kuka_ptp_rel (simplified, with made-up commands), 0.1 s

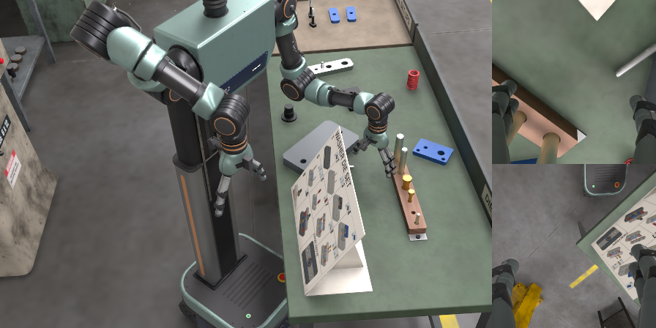R joints -7 146 123 -41 56 111, 397 -333 1360, 0 0 -100, 0 100 0, 126, tips 0 -75 146, 12 74 147, -12 74 147. L joints 2 10 102 10 -103 -6, 425 284 984, 0 0 -100, -99 13 0, 126, tips 0 75 145, 12 -74 147, -12 -74 146. Torso joints 940. Base. Camera 1060 -987 2358, -50 51 -70, 76 64 -7

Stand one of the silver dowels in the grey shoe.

L: PTP_REL {A1 -0.18, A2 -0.13, A3 0.03, A4 -0.16, A5 0.14, A6 3.97}
L: GRIP(114.9)
L: SET_thumb({thumb_x 0.0, thumb_y -7.0, thumb_z 0.0})
L: SET_index({index_x 0.0, index_y 8.0, index_z 0.0})
L: SET_middle({middle_x 0.0, middle_y 8.0, middle_z 0.0})
